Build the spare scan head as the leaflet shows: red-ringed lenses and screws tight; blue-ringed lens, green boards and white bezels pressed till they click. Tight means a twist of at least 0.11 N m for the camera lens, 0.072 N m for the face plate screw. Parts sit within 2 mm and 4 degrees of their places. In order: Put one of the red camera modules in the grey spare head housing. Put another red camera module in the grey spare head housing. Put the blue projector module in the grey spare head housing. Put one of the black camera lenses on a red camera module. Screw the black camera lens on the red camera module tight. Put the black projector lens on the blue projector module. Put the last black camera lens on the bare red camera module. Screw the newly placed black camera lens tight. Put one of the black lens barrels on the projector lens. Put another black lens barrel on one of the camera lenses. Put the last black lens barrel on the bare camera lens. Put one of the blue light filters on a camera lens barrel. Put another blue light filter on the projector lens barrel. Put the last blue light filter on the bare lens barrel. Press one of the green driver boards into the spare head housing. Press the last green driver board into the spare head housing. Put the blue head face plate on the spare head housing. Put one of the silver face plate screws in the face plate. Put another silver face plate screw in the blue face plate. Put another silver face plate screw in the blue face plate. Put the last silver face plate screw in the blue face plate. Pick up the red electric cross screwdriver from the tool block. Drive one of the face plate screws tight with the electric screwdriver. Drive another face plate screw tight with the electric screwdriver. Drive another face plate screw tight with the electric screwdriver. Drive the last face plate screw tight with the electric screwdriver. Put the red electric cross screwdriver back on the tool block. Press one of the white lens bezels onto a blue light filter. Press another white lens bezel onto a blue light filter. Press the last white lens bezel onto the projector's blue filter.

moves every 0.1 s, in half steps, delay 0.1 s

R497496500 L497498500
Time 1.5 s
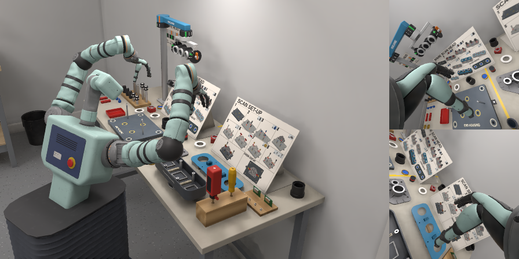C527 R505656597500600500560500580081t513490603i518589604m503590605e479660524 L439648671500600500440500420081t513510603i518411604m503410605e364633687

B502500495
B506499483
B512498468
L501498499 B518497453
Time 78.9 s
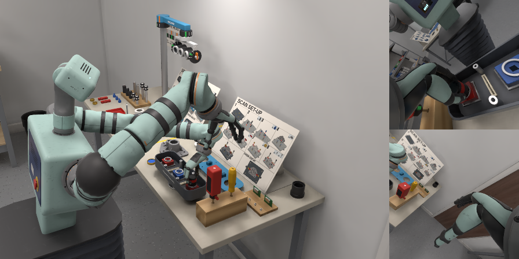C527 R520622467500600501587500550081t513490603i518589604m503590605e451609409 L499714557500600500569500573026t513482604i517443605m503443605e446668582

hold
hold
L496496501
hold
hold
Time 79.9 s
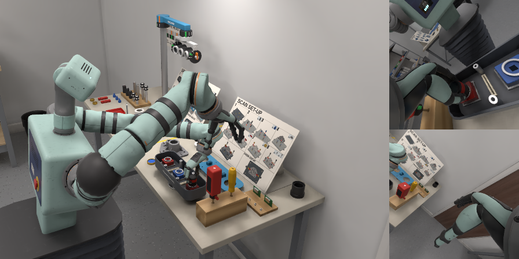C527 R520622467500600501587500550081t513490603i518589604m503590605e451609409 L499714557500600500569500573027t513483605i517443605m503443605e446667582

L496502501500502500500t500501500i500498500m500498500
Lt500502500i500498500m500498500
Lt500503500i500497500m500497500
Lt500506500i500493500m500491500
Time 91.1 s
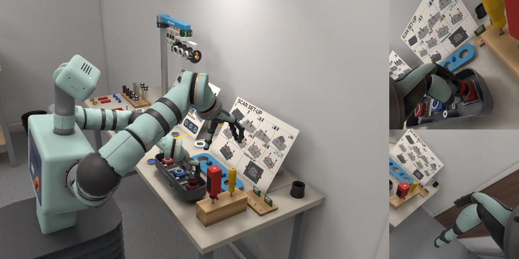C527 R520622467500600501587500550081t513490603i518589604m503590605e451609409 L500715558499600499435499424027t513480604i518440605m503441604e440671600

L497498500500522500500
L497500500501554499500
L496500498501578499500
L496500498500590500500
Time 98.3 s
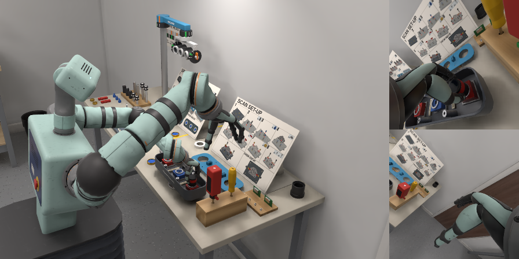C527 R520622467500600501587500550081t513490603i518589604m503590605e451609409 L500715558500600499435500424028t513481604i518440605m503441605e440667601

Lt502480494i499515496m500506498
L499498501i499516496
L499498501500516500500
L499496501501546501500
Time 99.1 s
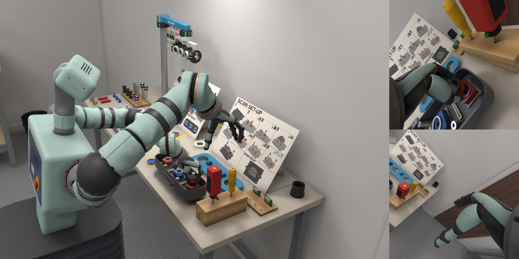C527 R520622468500600501587500550081t513490603i518589604m503590605e451609409 L500715557499600501404499473027t513480604i518441605m503442605e434672610

L496498498499598501500t501488497i499509498m500502500
L496498498500600500500i499509498
L496498498499600499500t501486497i499511497m500503499
L496498498497598500500t501485497i500512497m500504499
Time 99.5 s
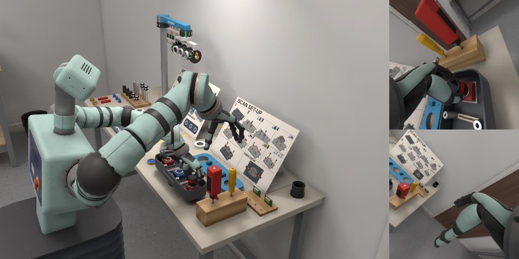C527 R520622468500600501587500550081t513490603i518589604m503590605e451609409 L500715557499600502412498547027t513480604i518440605m503441605e426674618

L497498500497596500500
L497498500497596500500t502485496
L497498500500598500500
L496498498500598500500t502487497i499510498m501502499
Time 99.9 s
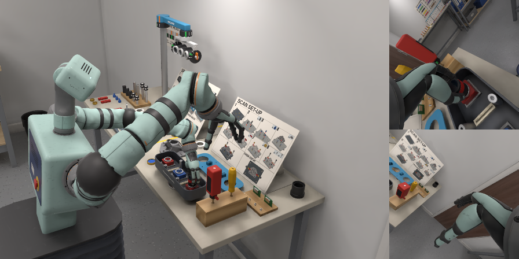C527 R520622468500600501587500550081t513490603i518589604m503590605e451609409 L500715557500600501467499594027t512480604i518441605m503442605e429675615

L496498498500598500500
L496498498500598500500t502486497
L494498500501592499500m500503499
L494498500503580500500
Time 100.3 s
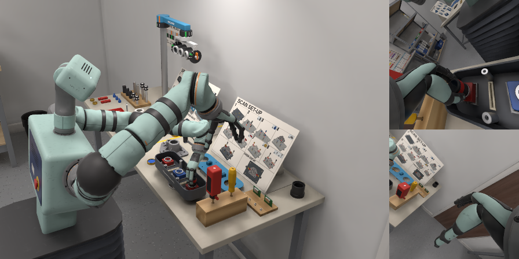C527 R520622468500600501587500550081t513490603i518589604m503590605e451609409 L500715557501600499540501592027t513481604i518441606m504442605e440672598

L494498500503558500500
L494498500503528500500
Lm500502500
hold
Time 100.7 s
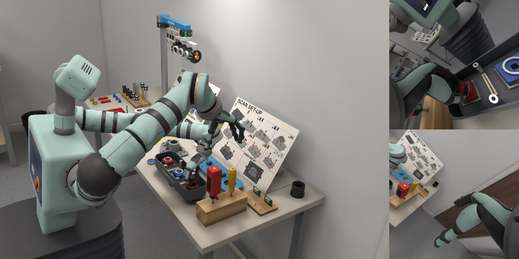C527 R520622467500600501587500550081t513490603i518589604m503590605e451609409 L500715557500600499569501572027t513481605i518441606m503442605e446667583

hold
L494496500500500500500
hold
hold
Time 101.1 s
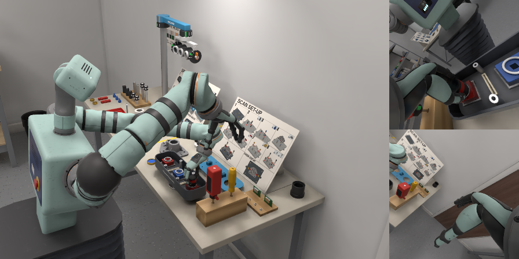C527 R520622468500600501587500550081t513490603i518589604m503590605e451609409 L500715557500600499569501572027t513481605i518441606m503442605e447666582

hold
Lt500491498i500506498m500501499
L496498501t500498500i500502500m500501500
L496498501504500499500t500501500i500499500m500499500
L494498500t500501500i500498500m500498500
Lt500502500i500498500m500497500
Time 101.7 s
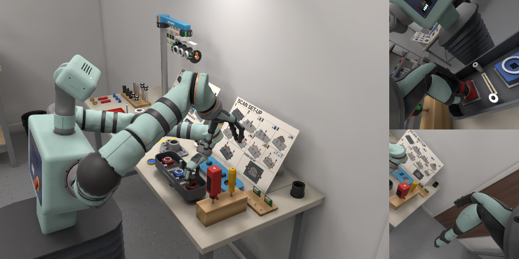C527 R520622467500600501587500550081t513490603i518589604m503590605e451609409 L500715557500600500569500572029t513483605i518440606m503442605e447666582

Lt500502500i500497500m500497500
Lt500506500i500493500m500493500
hold
Lt500503500
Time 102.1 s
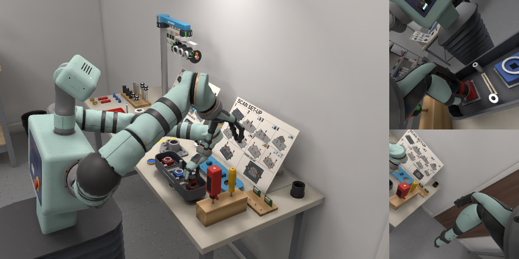C527 R520622468500600501587500550081t513490603i518589604m503590605e451609409 L500715557501600500569499572036t513486605i518437606m503438605e447666582

Lm500498500
hold
hold
L496496501500490500500
L496496501500460500500
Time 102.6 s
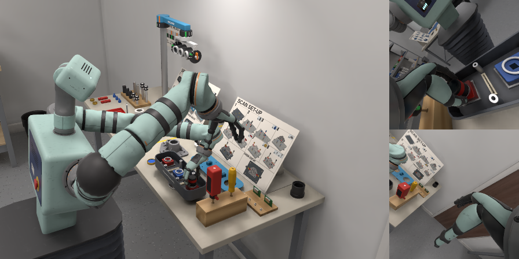C527 R520622468500600501587500550081t513490603i518589604m503590605e451609409 L500715557501600500569499572043t513489605i518433606m503433605e447666582

L496498501500430500500
L494498503500414500500
L496496501500404500500
L497496500499402499500
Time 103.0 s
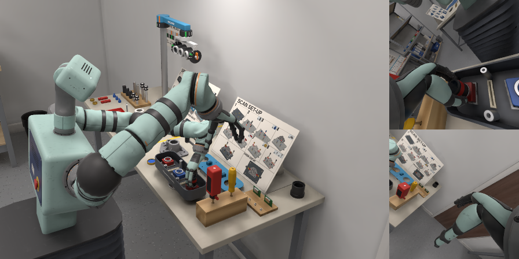C527 R520622468500600501587500550081t513490603i518589604m503590605e451609409 L500715557500600502529498596043t513489605i518432606m503433605e440672599

L497498500499402499500
L497498500497402500500
L497496500497402500500
L499496501499404499500
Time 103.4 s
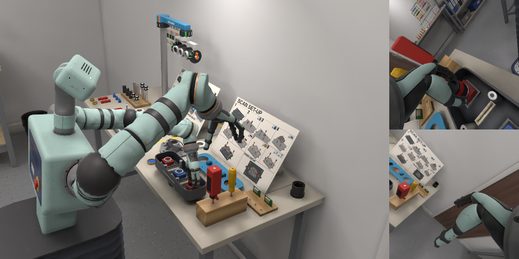C527 R520622467500600501587500550081t513490603i518589604m503590605e451609409 L500715557498600502456497590043t513489605i518432606m503433605e429675614

L499496501499404499500
L497496500499404499500
L497498500500404497500
L499498501500402497500
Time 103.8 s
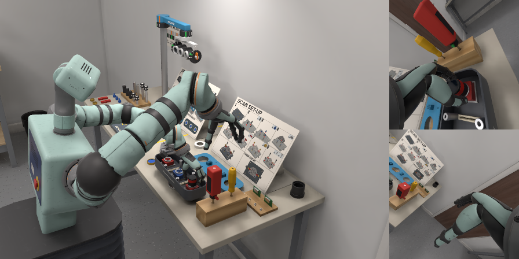C527 R520622468500600501587500550081t513490603i518589604m503590605e451609409 L500715557498600500407498536043t513489605i518432606m503433605e427670619

L500496503500402500500
L499496501500402500500
L496496501503406500500
L497496503503418500500
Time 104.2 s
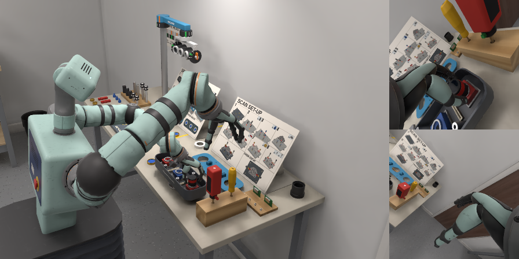C527 R520622468500600501587500550081t513490603i518589604m503590605e451609409 L500715557499600498407498462043t513489605i518432606m503433605e434668610

L497496503503436500500
L496496501503466500500
L496496501501490501500
hold
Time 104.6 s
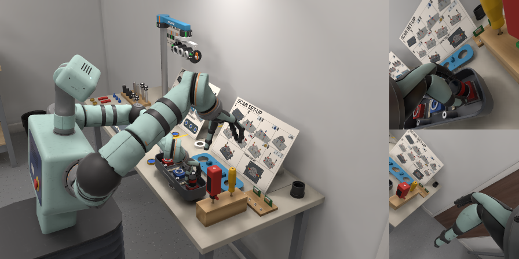C527 R520622467500600501587500550081t513490603i518589604m503590605e451609409 L500715558500600499434499424043t513489605i518432606m503433605e440664601

hold
Lt500495500i500504500m500504500
Lt500494500i500505500m500505500
Li500505500m500505500
